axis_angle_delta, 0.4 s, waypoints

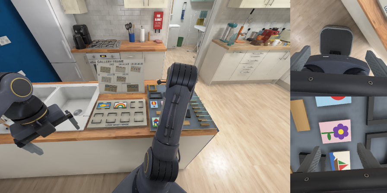R 271 -641 88, 0 0 -100, 66 -75 0, 72. L 378 -6 281, 0 0 -100, 0 -100 0, 110. Base. Head -50 42. Camera 26 -66 645, 48 -57 -67, -77 -64 0

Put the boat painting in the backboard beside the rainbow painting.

right position: -6.3 -5.8 -1.4; rotation: -0.85 0.53 -0.03 0.2
left position: 0.0 0.0 0.0; rotation: -0.40 -0.92 -0.01 0.1
base: 0.0 0.0 0.0
head: 0.1 0.0
